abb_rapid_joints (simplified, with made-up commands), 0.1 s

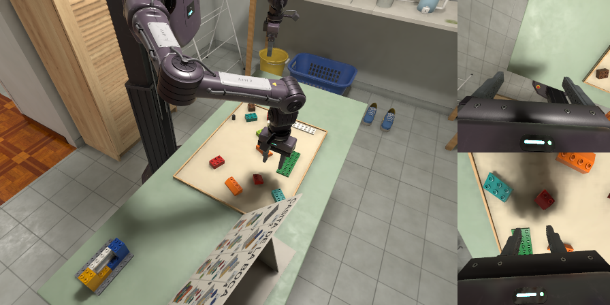R joints 71 55 -89 83 -74 -9 44, 497 -328 81, 0 0 -100, -96 30 0, 46. L joints -48 130 28 120 -54 9 149, 403 280 177, 0 0 -100, 0 -100 0, 110. Torso joints 805. Base. Camera 478 -962 795, -14 66 -74, 97 22 1
T_ROB_R: MoveAbsJ [71.1,54.5,-88.9,83.1,-74.2,-9.1,44.4], v10, fine, tool0;
T_ROB_R: g_MoveTo 45.6;
T_ROB_L: MoveAbsJ [-48.5,130.2,27.6,120.3,-53.6,8.7,149.0], v10, fine, tool0;
T_ROB_L: g_MoveTo 110.0;
Set_torso [805.4];
Set_base [0.0,0.0,0.0];

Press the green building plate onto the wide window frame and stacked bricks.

T_ROB_R: MoveAbsJ [71.6,45.5,-88.8,75.1,-74.8,-9.3,45.4], v400, fine, tool0;
T_ROB_L: MoveAbsJ [-48.4,130.1,27.6,120.4,-53.6,8.7,149.0], v10, fine, tool0;
